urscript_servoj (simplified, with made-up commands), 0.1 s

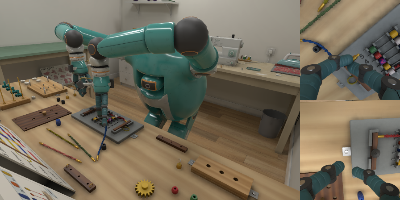R joints 116 88 -72 132 107 -82 -19, 394 -201 93, 0 10 -99, 0 99 10, 57, tips 0 -17 145, 12 103 128, -12 10 147. L joints 139 47 -94 105 -72 80 -51, 460 24 90, 5 7 -100, -70 -71 -8, 41, tips 0 5 142, 12 -4 145, -12 -103 128. Torso joints 354. Base. Camera 851 517 434, -73 -54 -42, -60 80 4
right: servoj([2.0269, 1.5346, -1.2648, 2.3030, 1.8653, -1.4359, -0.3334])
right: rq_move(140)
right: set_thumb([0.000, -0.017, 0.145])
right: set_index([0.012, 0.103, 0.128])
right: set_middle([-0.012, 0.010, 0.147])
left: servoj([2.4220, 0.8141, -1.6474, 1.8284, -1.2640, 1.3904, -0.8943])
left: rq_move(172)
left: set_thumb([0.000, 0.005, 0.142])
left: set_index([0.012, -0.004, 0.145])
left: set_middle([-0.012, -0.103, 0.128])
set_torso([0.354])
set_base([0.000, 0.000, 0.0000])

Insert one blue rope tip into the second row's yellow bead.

right: set_index([0.012, 0.102, 0.129])
left: servoj([2.4155, 0.7951, -1.6601, 1.9319, -1.2893, 1.3692, -0.7726])
left: rq_move(201)
left: set_thumb([0.000, -0.009, 0.133])
left: set_index([0.012, 0.010, 0.138])
set_base([0.000, 0.000, 0.0001])
